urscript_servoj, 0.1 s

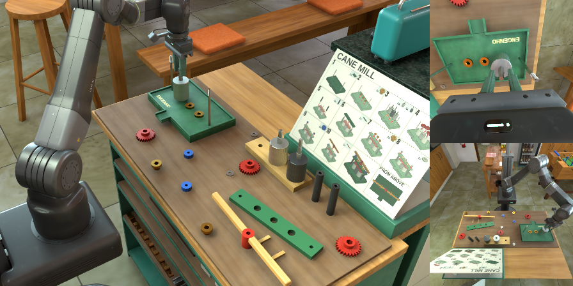R joints -37 51 55 0 74 37, 610 330 151, 0 0 -100, 0 100 0, 28. Torso joints 472. Base. Camera -90 -961 1019, 43 65 -63, 84 -54 1
servoj([-0.6424, 0.8888, 0.9585, -0.0008, 1.2901, 0.6438])
rq_move(191)
set_torso([0.472])
set_base([0.000, 0.000, 0.0000])

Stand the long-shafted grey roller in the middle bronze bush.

servoj([-0.6235, 0.8411, 0.9237, -0.0007, 1.3746, 0.6249])
rq_move(177)
set_base([0.000, 0.000, 0.0002])
